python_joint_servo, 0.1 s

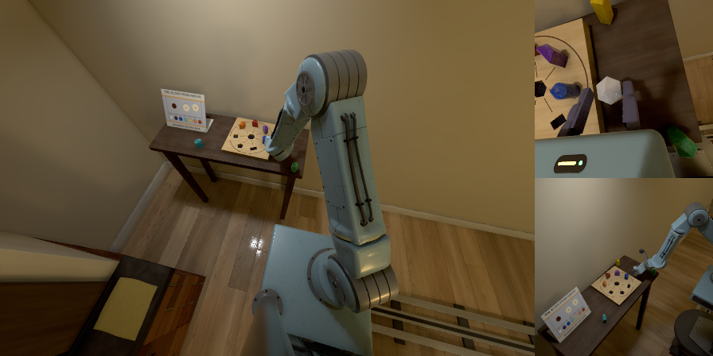R joints -30 44 6 120 -138 43 -33, 554 245 68, 71 -4 -70, -5 -100 0, 45. Torso joints 508. Camera 5 200 699, 48 11 -87, 23 -97 0
arm.servo_j([-0.531, 0.776, 0.107, 2.090, -2.401, 0.752, -0.578])
arm.gripper.move(0.045)
torso.move(0.508)

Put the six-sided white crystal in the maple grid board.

arm.servo_j([-0.525, 0.813, 0.110, 2.073, -2.435, 0.770, -0.558])
